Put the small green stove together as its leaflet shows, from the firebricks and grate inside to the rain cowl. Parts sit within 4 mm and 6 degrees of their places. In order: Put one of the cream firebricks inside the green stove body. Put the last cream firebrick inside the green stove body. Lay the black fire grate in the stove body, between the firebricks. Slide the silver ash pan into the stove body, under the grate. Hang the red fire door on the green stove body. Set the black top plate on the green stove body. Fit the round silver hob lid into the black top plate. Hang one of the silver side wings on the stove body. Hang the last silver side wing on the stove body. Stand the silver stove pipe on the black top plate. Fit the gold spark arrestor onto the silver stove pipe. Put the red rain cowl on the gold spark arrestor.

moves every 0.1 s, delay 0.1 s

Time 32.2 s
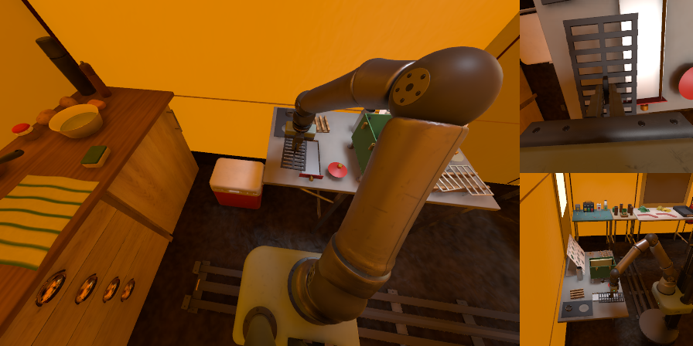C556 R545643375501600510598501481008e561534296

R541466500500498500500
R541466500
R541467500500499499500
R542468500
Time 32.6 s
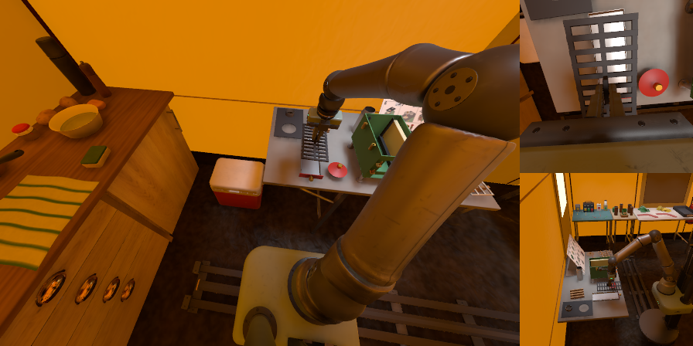C556 R563628375501600509599501483008e565530287

R544470500500499500500
R545471500500498500500
R546474500e516503495
R547478500501499500500
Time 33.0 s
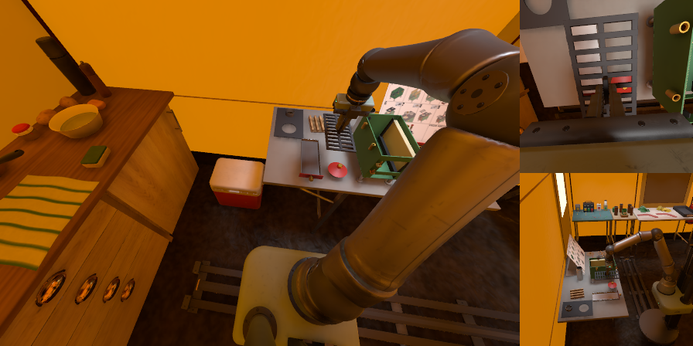C556 R583614374501600509599500485008e569529283

R550483499501499500500
R550487499500499500500
R551493499500499500500
R552499499
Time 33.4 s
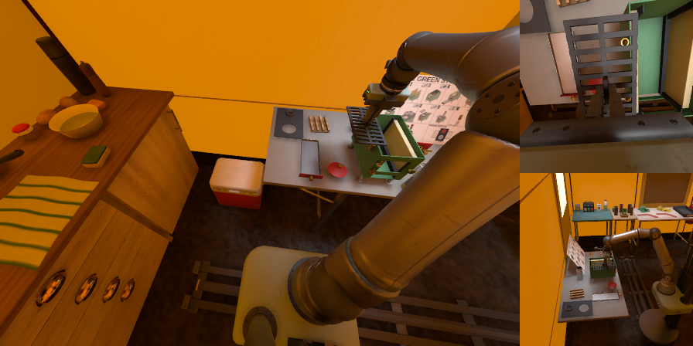C556 R604607374500600510599501487008e578532283

R550505498500499499500
R547511498500498499500
R536514498
R524513498
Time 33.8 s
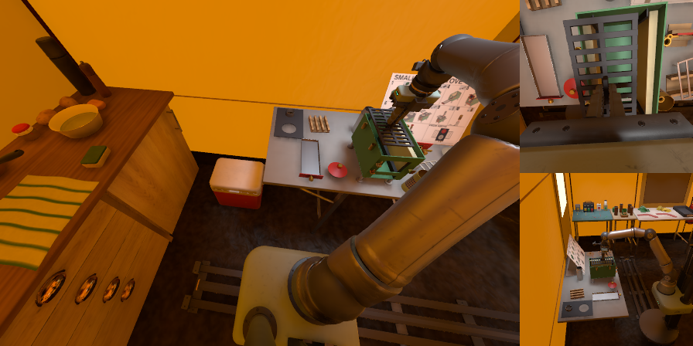C556 R627609373501600510599500490008e588539286

R512507499
hold
hold
hold
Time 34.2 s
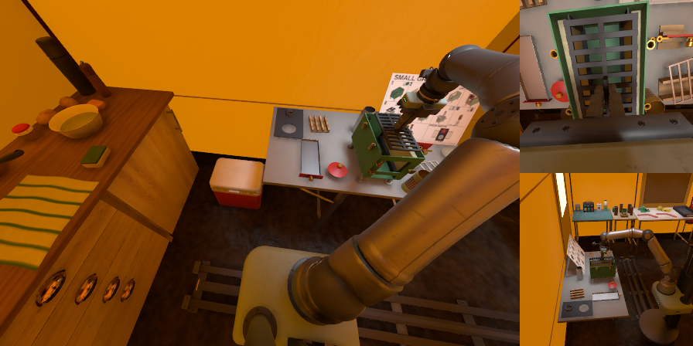C556 R634614373501600510599500490008e592542287

hold
hold
R498508500501499501500
R497518500
R498524499501500500500
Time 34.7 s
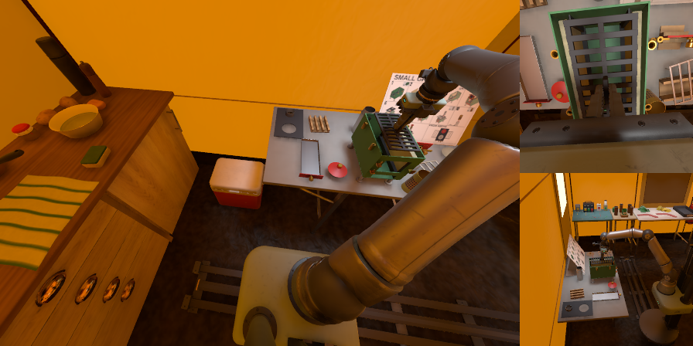C556 R633614373501599510599500490008e592542287

R499524499e507505500
R500526499
R500528499
R499528500
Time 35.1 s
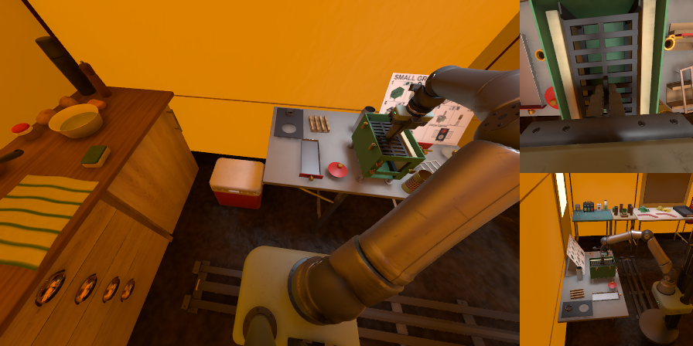C556 R633625373500599511600501490008e595544288

R500527500
R500524499
R500518499
R499513500
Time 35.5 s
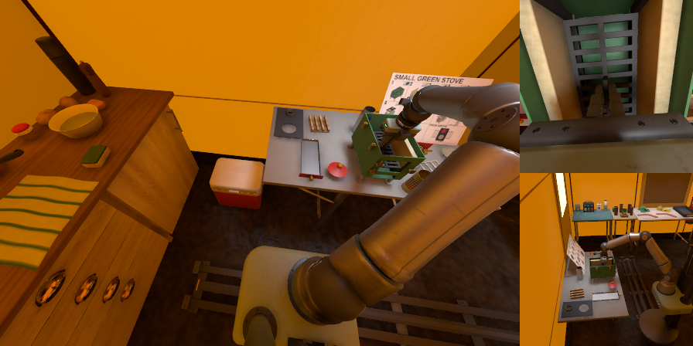C556 R633640373500599511600501490008e597547290

R500510500
R500504500
hold
hold
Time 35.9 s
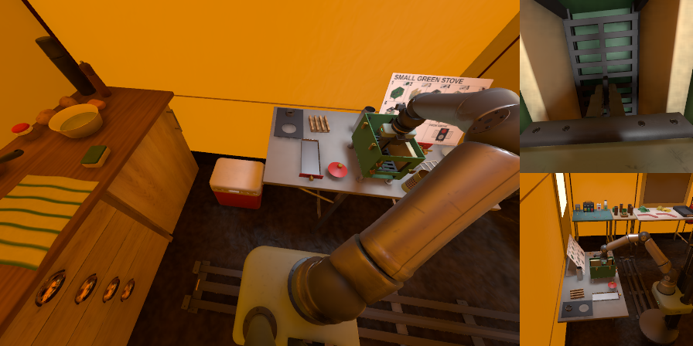C556 R633645373501599511600501490008e598549291

R500501500501500500520
R500500500
hold
R500499500500500501500
R500500500
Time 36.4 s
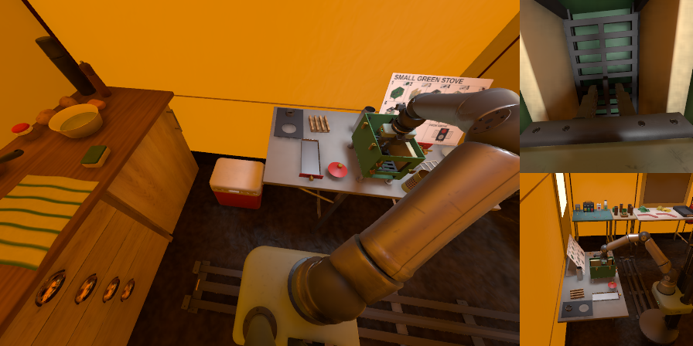C556 R633645373501599511600500490028e598549291

R500500500500500500500
hold
R500500500
hold
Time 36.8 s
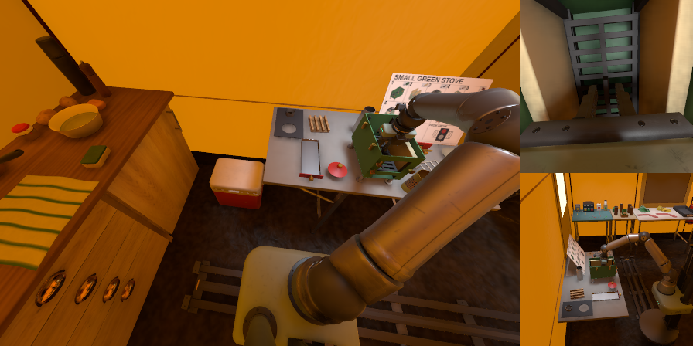C556 R633645373500599511600501490028e598549291

hold
R500487500
R500472500
R500462500
R500459500
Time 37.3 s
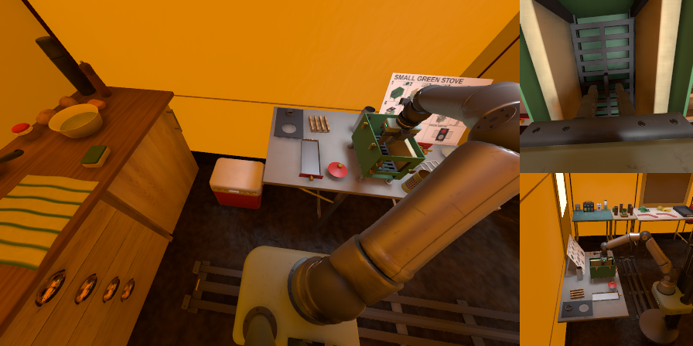C556 R633638373500599511600501490028e597547290

R500456500
R500458500
R500465500
R500474500
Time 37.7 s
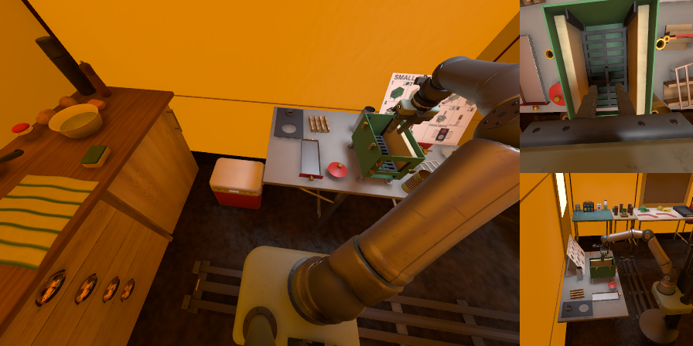C556 R633618373500599511600501490028e593542287

R499486500
hold
hold
hold
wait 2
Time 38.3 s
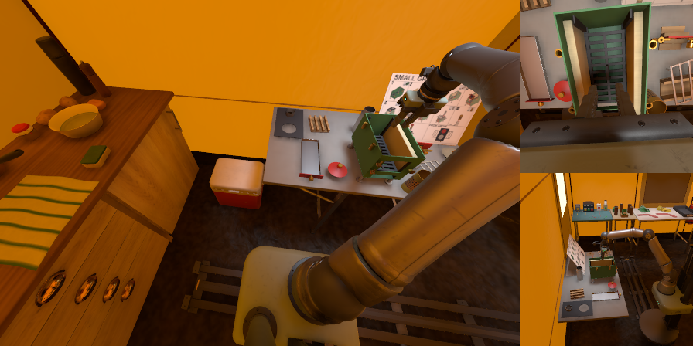C556 R633612373500599511600501490028e591541287

R501501500
hold
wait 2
B500502500
B500510500
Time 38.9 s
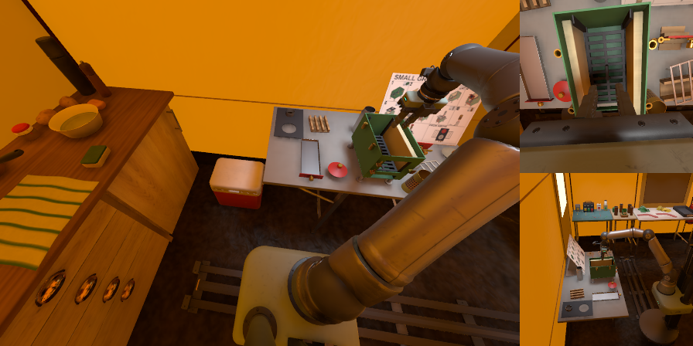C556 R633613373500599511600501490028e591541287

B500522500
R498500501 B500534500
B500543500
B500551500
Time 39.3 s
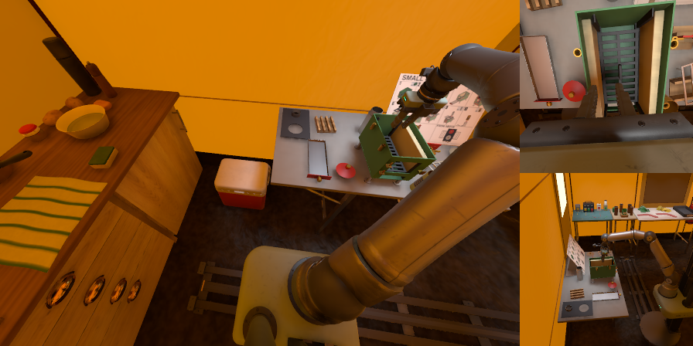C556 R633613373500599511600501490028e594541286

B501557501
B501562501
R500500500 B500564500
B500564500
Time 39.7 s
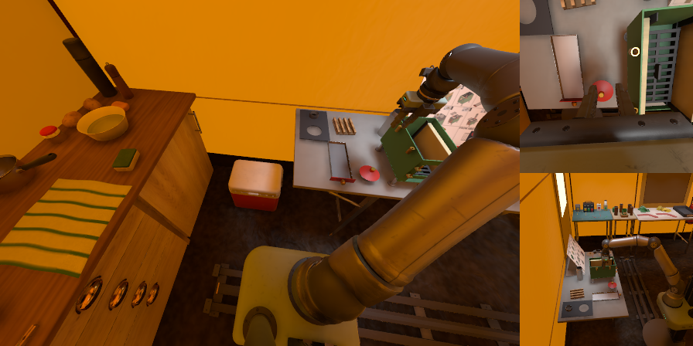C556 R633613373500599511600501490028e595541286

B500561500
B500557500
B500551501
B501543501
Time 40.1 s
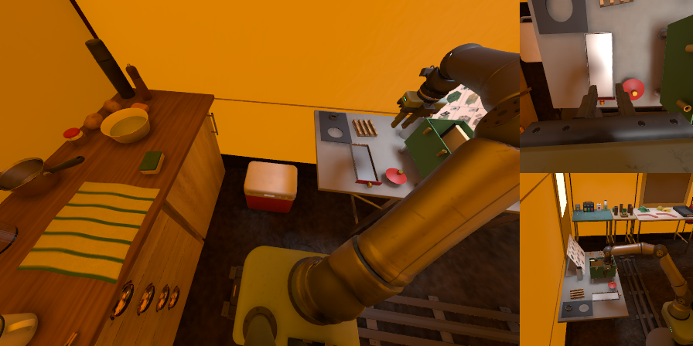C556 R633613373500599511600501490028e591541287

B501534500
B499523500
B500512500
hold
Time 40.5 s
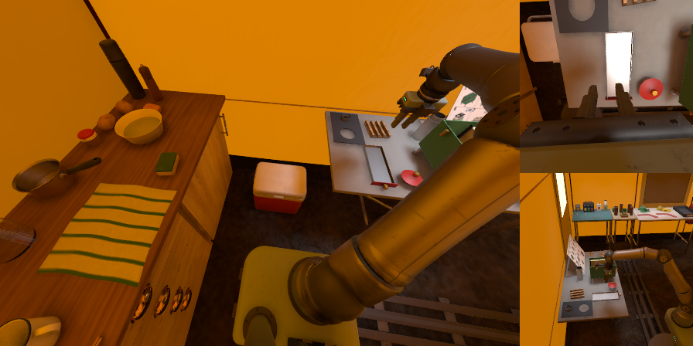C556 R633612373500599511600501490028e592541287

hold
hold
hold
hold
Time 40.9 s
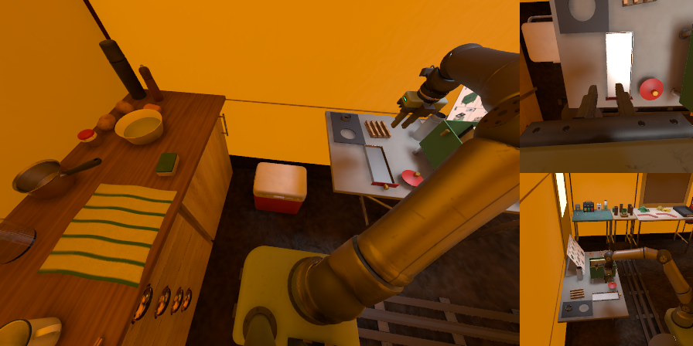C556 R633613373500599511600501490028e591541287

hold
hold
R501511494504500499500
R502522488508501499527
R503529481511501499500
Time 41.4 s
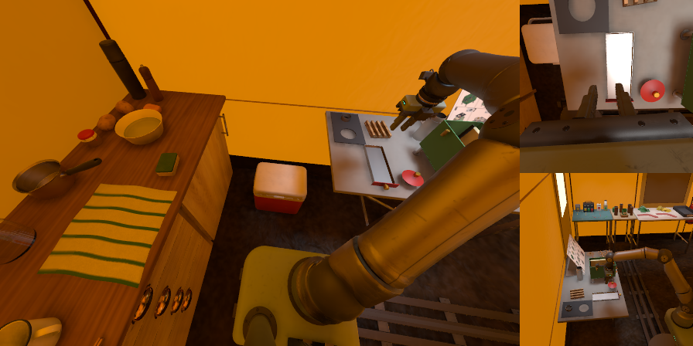C556 R633616371501599515600501490028e591540285

R503534479513501498540
R505536477514501498535
R506537477515501498530
R507538477515502498500
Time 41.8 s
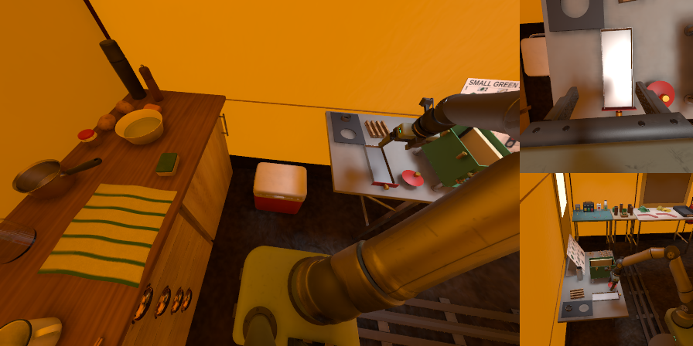C556 R635632361504594535599500489103e591535273

R507538479514502498500
R507538482514501499500
R507537485514501499500
R506530491511501499500
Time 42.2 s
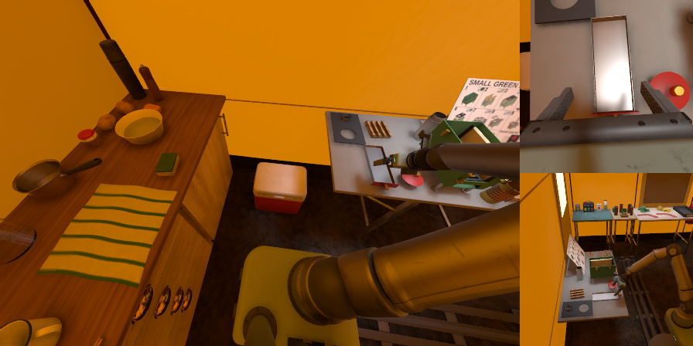C556 R637649353507584554599500486106e601539261

R504522497508500499500
R502512500504500499500
hold
hold
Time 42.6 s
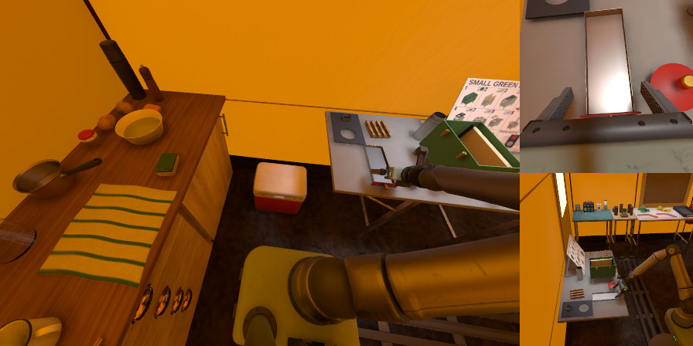C556 R639657351509578562599500486106e612548253

hold
R503509506
R506517512
R505518513
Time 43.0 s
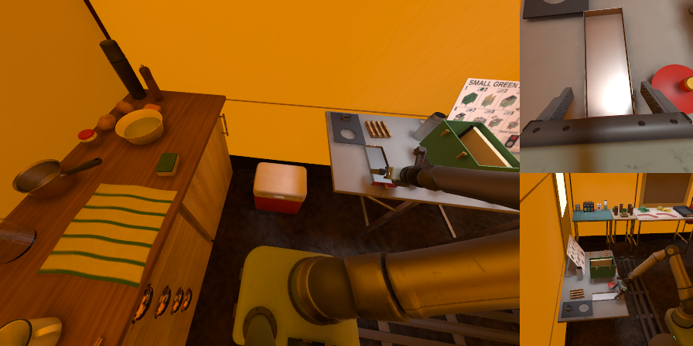C556 R640660353509578562599500486106e613549255

R502514511
R501511508
R501507506
R501503503
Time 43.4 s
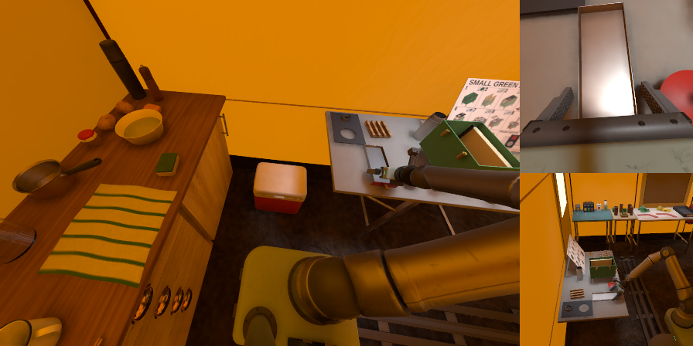C556 R641665357509578562599500486106e617554260

R500501501
hold
R500500500500500500460
R500500500500500500460
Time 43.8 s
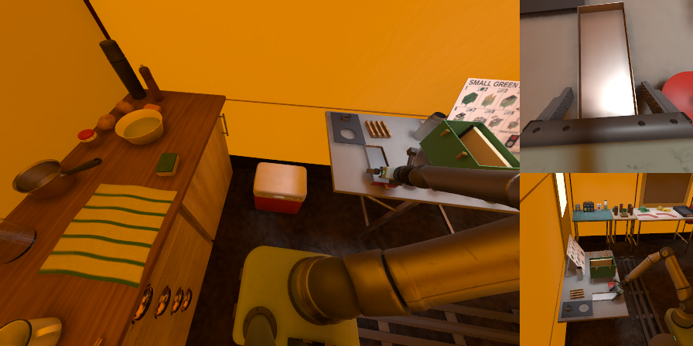C556 R641666358509578562599500486106e617555261

R500500500500501500460
R500500500500501500490
R500500500500500500490
R500500500500500500490
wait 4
R500486500
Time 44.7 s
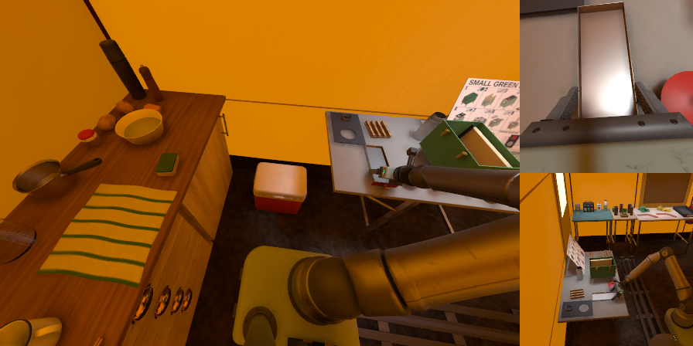C556 R641666358509578562599500485087e617555262

R501471499
R502461492
R504460482501499500500
R506463469
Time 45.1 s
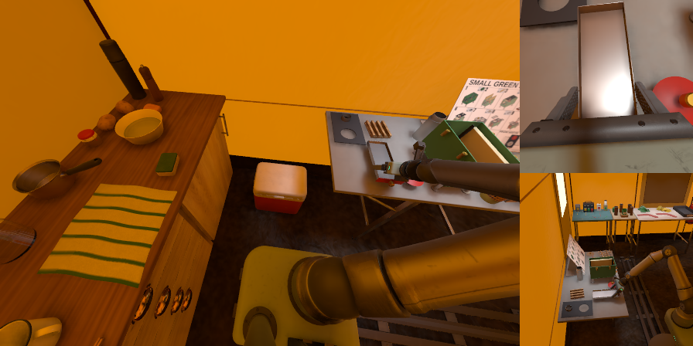C556 R641658357509579561599500485087e612548258

R509470459501499500500
R511477454
R512483452
R514488450
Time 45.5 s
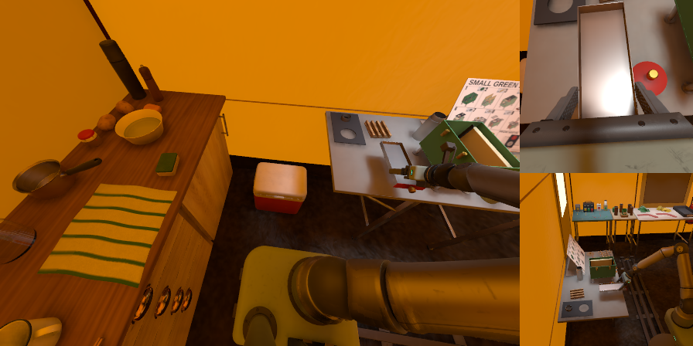C556 R645643340508578562599500487087e606542240

R516493450501499500500
R518498450
R520502451
R522507452
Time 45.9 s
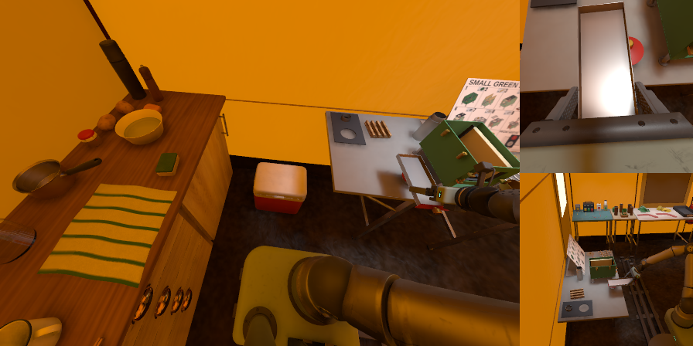C556 R651639317507578562599501488087e602543221

R524510455
R528513458
R531515461500499499500
R535516465
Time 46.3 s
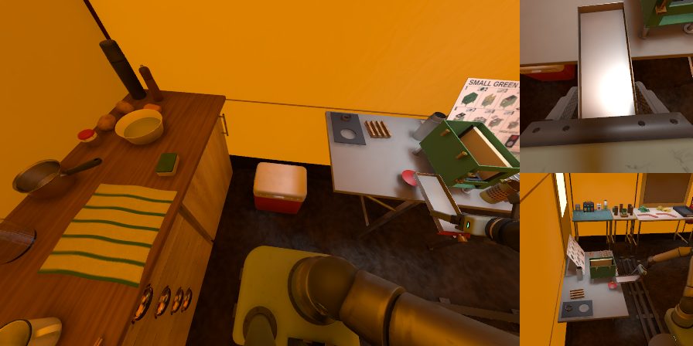C556 R662644297507578562599501488087e602551207

R540516471501500500500
R545514479
R548511487
R549505498
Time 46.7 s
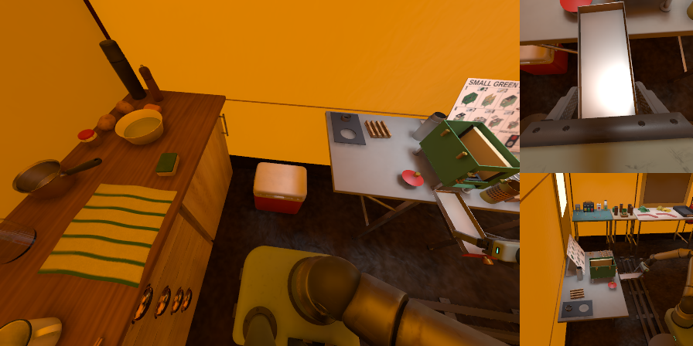C556 R680652284506578562599501490087e610563202

R548500507
R537495513
R525493514501500499500
R513494510
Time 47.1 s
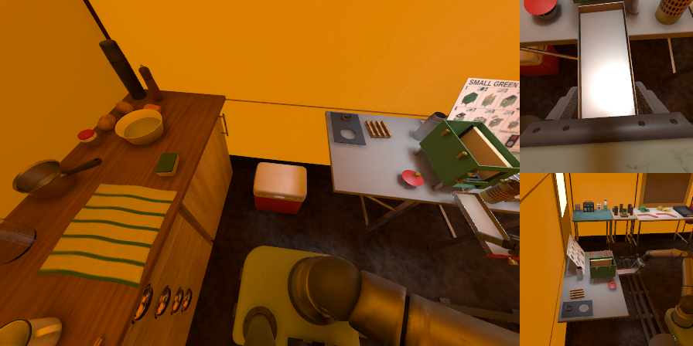C556 R699653285506578562599501490087e621573210

hold
hold
hold
hold
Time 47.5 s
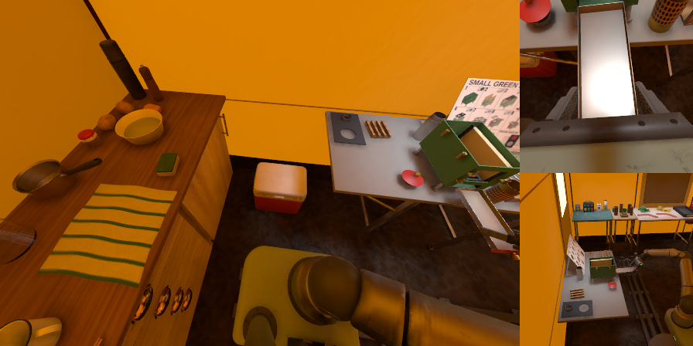C556 R703652287506578562599500490087e623575213

hold
hold
R500497500
hold
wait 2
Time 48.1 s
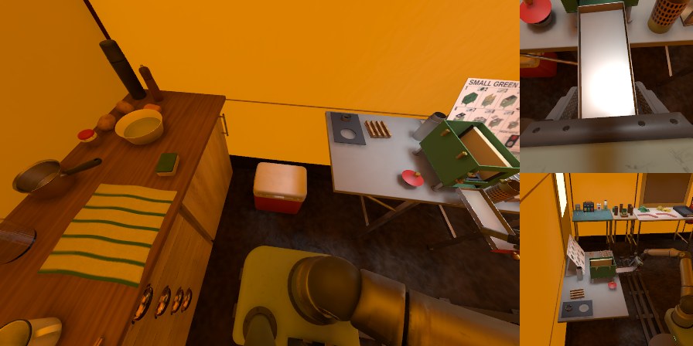C556 R703652287506578562599500490087e623574213

R501500503
R501501506502500500500
R501500507
R501498507
R500498508
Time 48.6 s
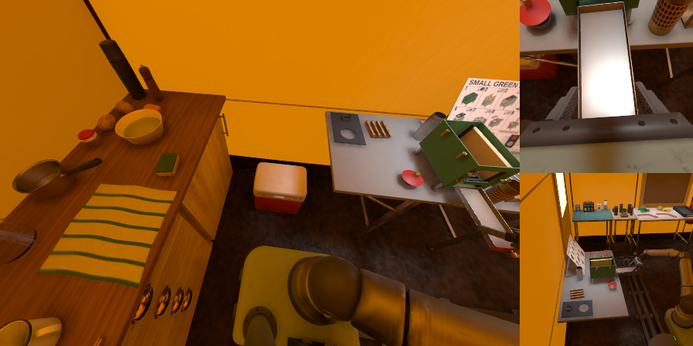C556 R703652289506578563599500490087e624576214

R500499507
R500498504
hold
hold
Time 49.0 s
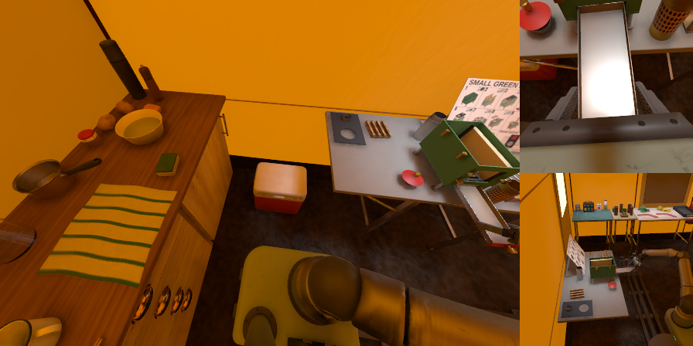C556 R703652292506578563599500490087e625576215

hold
R502499514
R503499530e509505517
R503499541e512506525
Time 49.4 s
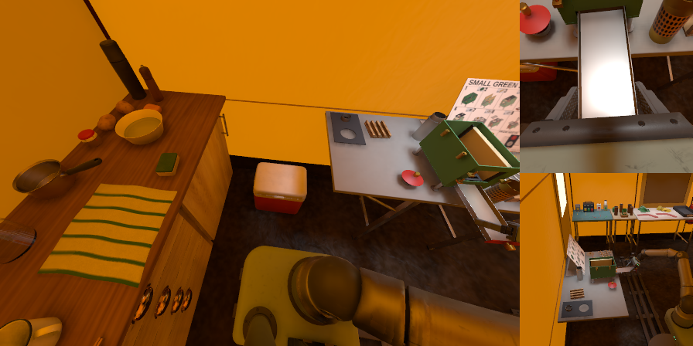C556 R704652297506578563599500490087e625576217

R504499542e512506529
R504499545e512507532
R504499543e510508531
R503499537e508507527
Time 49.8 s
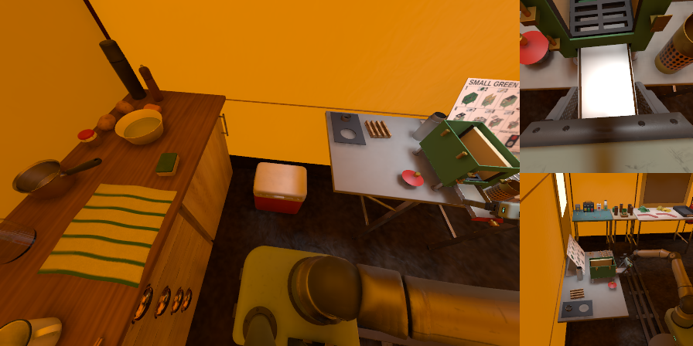C556 R706652316506578563599501490087e630578230

R502500528500500500511e505506521
R501500515
R500500505
hold
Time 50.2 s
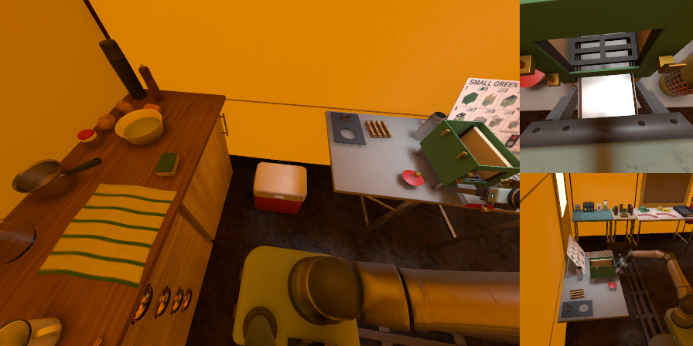C556 R707652326506578562599500490087e633580240

hold
hold
R500498498
R499488494
